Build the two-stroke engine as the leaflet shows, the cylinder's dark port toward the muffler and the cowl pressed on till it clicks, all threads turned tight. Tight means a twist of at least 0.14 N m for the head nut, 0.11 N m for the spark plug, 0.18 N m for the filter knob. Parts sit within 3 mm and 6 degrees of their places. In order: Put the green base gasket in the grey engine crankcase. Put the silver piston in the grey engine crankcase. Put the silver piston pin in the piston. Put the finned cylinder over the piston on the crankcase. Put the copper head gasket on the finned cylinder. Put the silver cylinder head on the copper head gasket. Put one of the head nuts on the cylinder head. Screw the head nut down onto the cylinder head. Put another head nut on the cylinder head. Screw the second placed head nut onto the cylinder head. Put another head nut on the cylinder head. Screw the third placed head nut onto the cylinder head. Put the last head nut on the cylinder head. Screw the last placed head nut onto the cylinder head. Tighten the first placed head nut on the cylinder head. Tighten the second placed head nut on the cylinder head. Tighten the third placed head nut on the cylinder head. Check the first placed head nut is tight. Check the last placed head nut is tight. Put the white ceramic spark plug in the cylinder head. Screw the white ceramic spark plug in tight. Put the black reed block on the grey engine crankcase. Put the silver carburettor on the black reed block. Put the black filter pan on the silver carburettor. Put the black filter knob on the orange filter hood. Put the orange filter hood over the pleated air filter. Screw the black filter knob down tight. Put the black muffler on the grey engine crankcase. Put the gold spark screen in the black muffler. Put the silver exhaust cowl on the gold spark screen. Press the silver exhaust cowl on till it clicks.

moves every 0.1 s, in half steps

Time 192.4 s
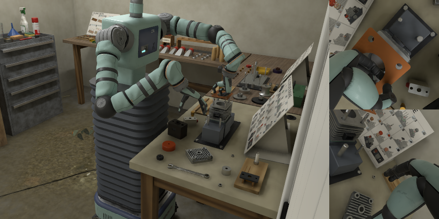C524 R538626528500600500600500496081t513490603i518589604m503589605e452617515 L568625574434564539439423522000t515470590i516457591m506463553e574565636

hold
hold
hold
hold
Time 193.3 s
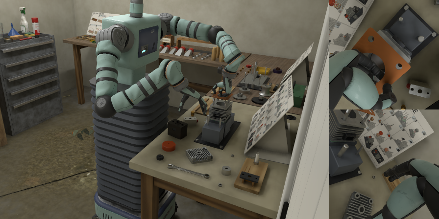C524 R538626528500600500600500496081t513490603i518589604m503589605e452617515 L568626575434564539439424522000t515470590i516457591m506463553e574566637

hold
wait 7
L498498501
L498500501
L499504502
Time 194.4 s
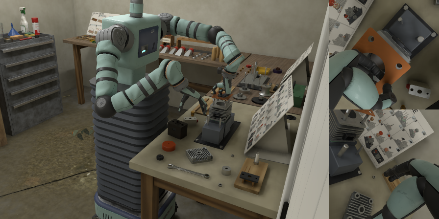C524 R538626528500600500600500496081t513490603i518589604m503589605e452617515 L568626574434564539439424522000t515470590i516457591m506463553e573566636

L499508504499500502500
L499510504
L499508504
hold
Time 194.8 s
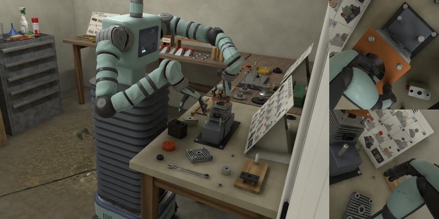C524 R538626528500600500600500496081t513490603i518589604m503589605e452617515 L568629574433564539440423522000t515470590i516457591m506463553e573568636

L499498502
hold
hold
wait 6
L499504504
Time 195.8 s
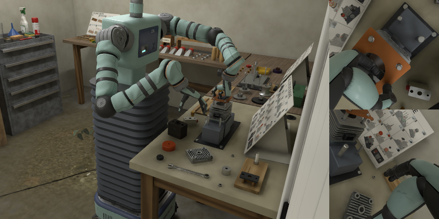C524 R538626528500600500600500496081t513490603i518589604m503589605e452617515 L568629574433564539440423523000t515470590i516457591m506463553e573568636

L499510504
L499510504
L499508504
L497504503
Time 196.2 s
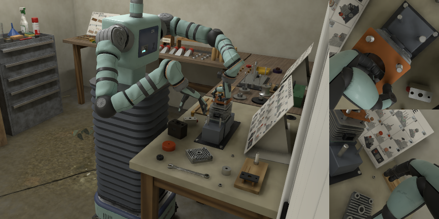C524 R538626528500600500600500496081t513490603i518589604m503589605e452617515 L568632575433564539440423523000t515470590i516457591m506463553e573570636

L498500501
hold
hold
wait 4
L499496504499500498500t501497500
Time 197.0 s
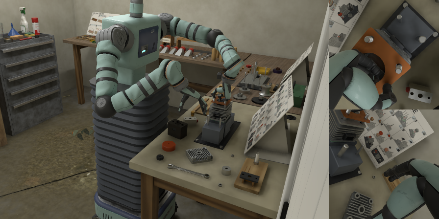C524 R538626528500600500600500496081t513490603i518589604m503589605e452617515 L568632574433564539440423523000t515470590i516457591m506463553e573570636

L499496504493500489500t500499500i500502499
L499498502487498479500t500501500i500499500
L499498502485498473500e513498527
L498496501482498469500t500502500i500498500
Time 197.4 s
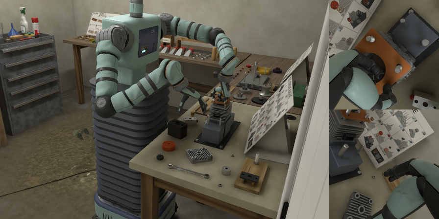C524 R538626528500600500600500496081t513490603i518589604m503589605e451617515 L568632574443575533430435528000t515471590i516456592m506463553e575569640

L498498501480496469500t500503500i500498500
L498498501483496468500t500504500i499497499
L498498499483496468500t499510501i498488499m500501504
L498500499482496469500t499511501i498487498m500500505
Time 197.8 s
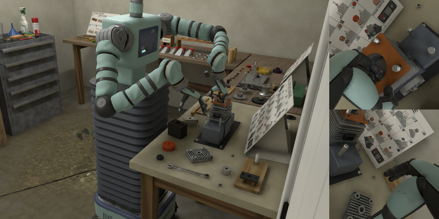C524 R538626528500600500600500496081t513490603i518589604m503589605e452617515 L569633573463591520415458533007t514476590i515451592m506463554e577567645

L499500502483498472500t500507501i499489499m500500505
L499500504485498474500t500499500i499497500m499500505
L498500501487498479500t500495500i500501501
L498498501491498487500i500503501m500500503
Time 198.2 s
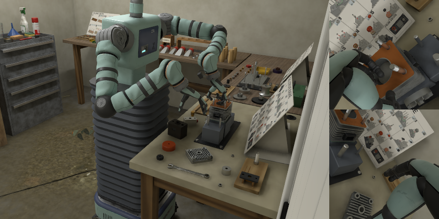C524 R538626528500600500600500496081t513490603i518589604m503589605e452617515 L569634573481598508409480535016t514481591i514442591m505463561e578566647

hold
L499498504499500498500m500500501
hold
hold
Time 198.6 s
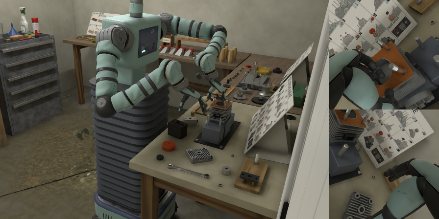C524 R538626528500600500600500496081t513490603i518589604m503589605e452617515 L569634573484599506408483535012t514478591i514444592m505463562e578566647

hold
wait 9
L498496501e498538508
Le492584519
Le482610519
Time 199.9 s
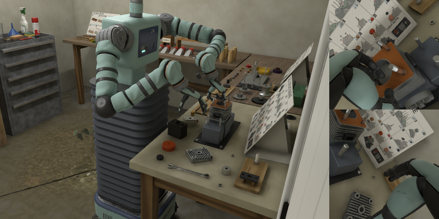C524 R538626528500600500600500496081t513490603i518589604m503589605e452617515 L569634572484598506408483535012t514478591i514444592m505463562e577575649

Le468616515
Le454616507
Le440612498
L498500501e428606489
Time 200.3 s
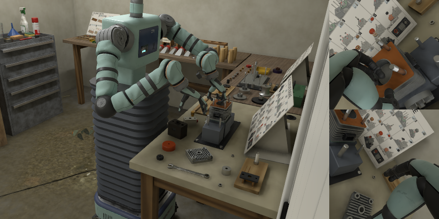C524 R538626528500600500600500496081t513490603i518589604m503589605e452617515 L569634572483598506408482535012t514478591i514444592m505463562e568600651

Le416596481
Le411582475
L499498504e439550481
Le475518492
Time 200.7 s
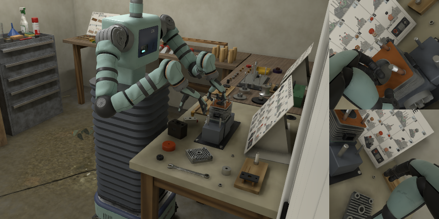C524 R538626528500600500600500496081t513490603i518589604m503589605e452617515 L569634572483598506408482535012t514478591i514444592m505463562e552616647

L499498504
hold
hold
hold
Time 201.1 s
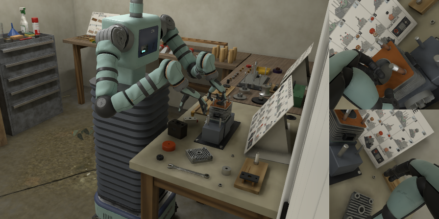C524 R538626528500600500600500496081t513490603i518589604m503589605e452617515 L569634573484599506408483535012t514478591i514444592m505463562e551617647

R502508499500510500500 L498462506t500501500i500499500e517482493
R506520495500524500500 L502430515e537466497
R506528494500532500500 L508438549499508498500e555464538
R509532492498534499500 L514462584499514498500e569466588
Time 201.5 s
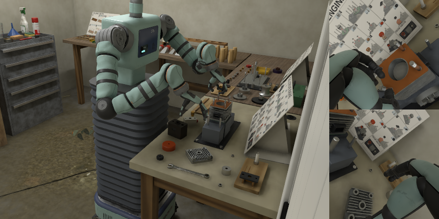C524 R539632526500600501597500477081t513490603i518589604m503589605e452620518 L570623579486599506409485539013t514479591i514443592m505463562e558612650

R511530493498536499500 L517490603499518498500e549482613
R509530492500536500500 L517516608499518498500e510512618
R507532490500536500500 L516532605499518498500e481530618
R505534489498536499500 L513540600499516498500e466530617
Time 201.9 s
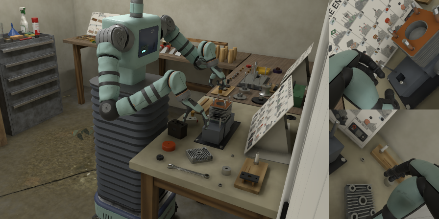C524 R541639523500600501587500451081t513490603i518589604m503589605e453625524 L575628602489599505415488551013t514479591i514443592m505463562e562613676

R507532490498536499500 L514542598499516498500e459520619
R510532488498536499500 L516542599499518498500e449512618
R510532488498536499500 L516544599499516498500e439510611
R507532490500536500500 L516544599497516497500e434498607
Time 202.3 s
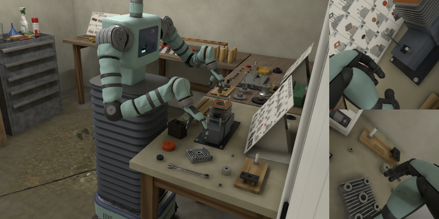C524 R543647520500600500570500429081t513490603i518589604m503589605e457629531 L578638624492600505422491562013t514479591i514443592m505463562e551617702

R507532490500536500500 L516542599497516497500
R508532488498534499500 L514542596497516495500
R508534488498536499500 L514542596499516496500
R508532488500536500500 L514542596499516498500
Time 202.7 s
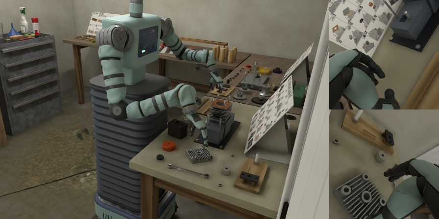C524 R546655518500600500548500412081t513490603i518589604m503589605e461632538 L582648646495600504430494571013t514479591i514443592m505463562e536611724

R508528488500532500500 L514542596497518497500e441464564
R507526490498528499500 L515542595497518495500
R504520493498522499500 L515542595497516495500
R502512494500514500500 L515542595497516497500
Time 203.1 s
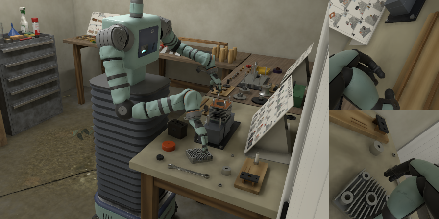C524 R547661516500600500530500405081t513490603i518589604m503589605e467633543 L586658667498600501440498580013t514479591i514443592m505463562e525602737

R499506496500508500500 L513540588497516497500
L510538576499514496500e479488513
L506538548e485508500
L500536519501504498500e492520491
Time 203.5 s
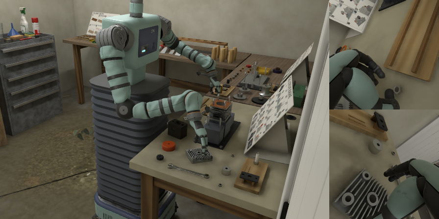C524 R547662515500600500528500404081t513490603i518589604m503589605e467633544 L589667681500600500446500584013t514479591i514443592m505463562e521598740

L499520504e498514493
hold
L498498499
hold
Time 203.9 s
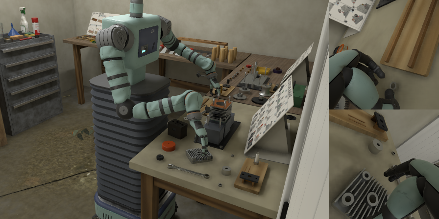C524 R547662515500600500528500404081t513490603i518589604m503589605e467633544 L589669682500600500447500585013t514479591i514443592m505463562e521600739

hold
hold
L497496497
R497498497 L495494496
hold
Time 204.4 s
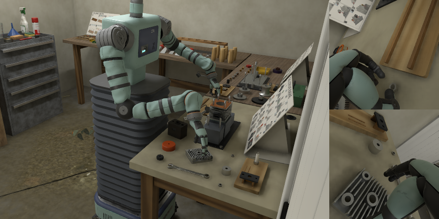C524 R547662515500600500528500404081t513490603i518589604m503589605e467633544 L589669681500600500447500585013t514479591i514443592m505463562e521600739

hold
L498496499
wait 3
R499516498
R499536498
R498538499
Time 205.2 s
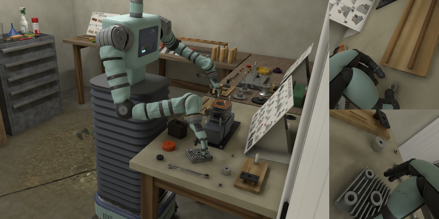C524 R548666515500600500528500404081t513490603i518589604m503589605e467633543 L589669681500600500447500585013t514479591i514443592m505463562e521600739

R496530499e493498489
R496516499
hold
hold
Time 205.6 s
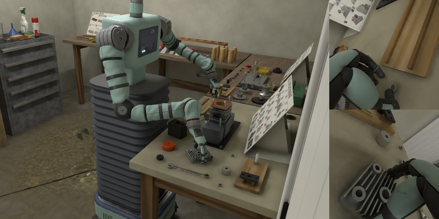C524 R547670515500600500528500404081t513490603i518590604m503589605e466633542 L589669681500600500447500585013t514479591i514443592m505463562e521600739

hold
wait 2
R498498499500498500500t500511501m500495500
hold
Rt499507501m500495500
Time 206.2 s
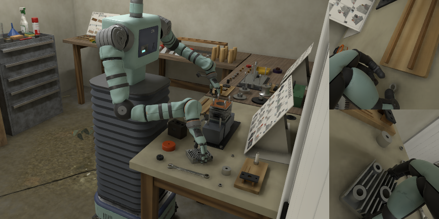C524 R547671515500600500529500404080t513496604i518591603m503586605e466633542 L589669681500600500447500585013t514479591i514443592m505463562e521600739

Rt499501501m500495500
Rt500514501i499491503
Rt501527500i499484504m500493500
Rt502538498i499478505m500490501
Rm500489500
hold
Rm500489500
R498492499
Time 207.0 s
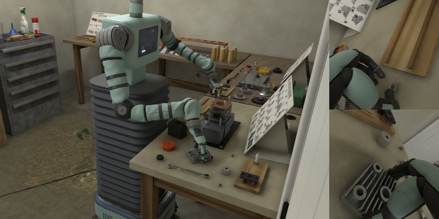C524 R547670515500600500529500404077t513497604i518589604m503585605e466633542 L589669681500600500447500585013t514479591i514443592m505463562e521600739

R499464504500498500500
R505432512500494500500
R514418529500488500500
R523412549500480500500e530492505
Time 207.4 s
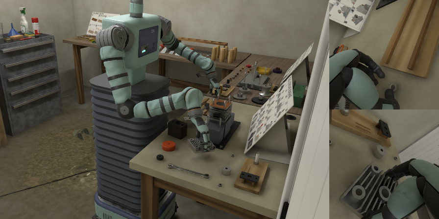C524 R550657520500600500536500407077t513498604i518588604m503585605e468633545 L589669681500600500447500585013t514479591i514443592m505463562e521600739

R528412559500476500500e536486492
R530416559500476500500e541482488
R530418559502476501500e548478487
R530418559502474501500e553480504
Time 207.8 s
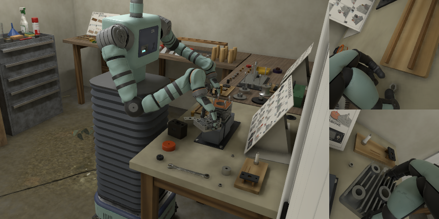C524 R557639533500600500552500415076t513498604i518588604m503585605e477629542 L589669681500600500447500585013t514479591i514443592m505463562e521600739

R530418559500474500500e556484528
R529418561500474500500e561484541
R529422563500474500500e560480543
R530434566500474500500e555476540
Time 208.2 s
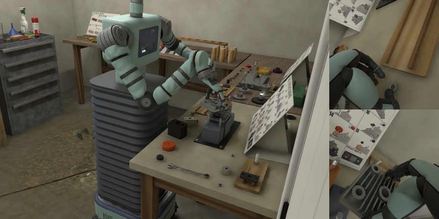C524 R564622547500600500568500427076t513498604i518588604m503585605e490625550 L589669681500600500447500585013t514479591i514443592m505463562e521600739

R536458574500470500500e543476524
R539484579500466500500e534478506
R537494576500468500500e530476492
R533496569501472498500e528470475
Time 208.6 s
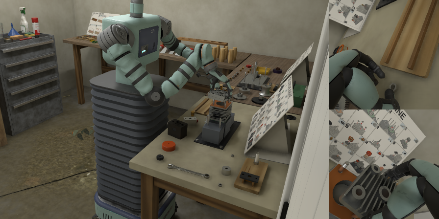C524 R573619564500600499584500446076t513498604i518588604m503585605e498620553 L589669681500600500447500585013t514479591i514443592m505463562e521600739

R524502551502478499500e521470465
R513506531502486499500e514476467
R504504514e506486479
hold
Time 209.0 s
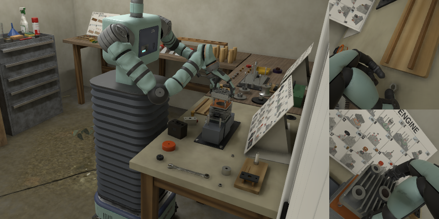C524 R576621570500600499588500453076t513498604i518588604m503585605e501615547 L589669681500600500447500585013t514479591i514443592m505463562e521600739

hold
hold
R496494499504498495500
R496492499507498492500e493496475
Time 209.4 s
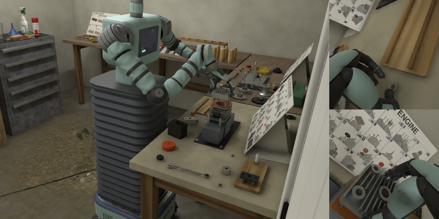C524 R576621571503600501589498454076t513498604i518588604m503585605e501615546 L589669681500600500447500585013t514479591i514443592m505463562e521600739

R494492498507500490500e495492469
R494492498505500491500e494494473
R496494499504500495500e498496487
hold
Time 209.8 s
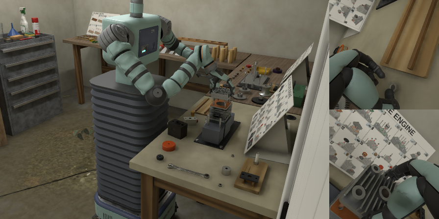C524 R576620570508600505588495453076t513498604i518588604m503585605e499614540 L589669681500600500447500585013t514479591i514443592m505463562e521600739

hold
R498496499e502494494
R498498499e504490489
R496504499e501494490
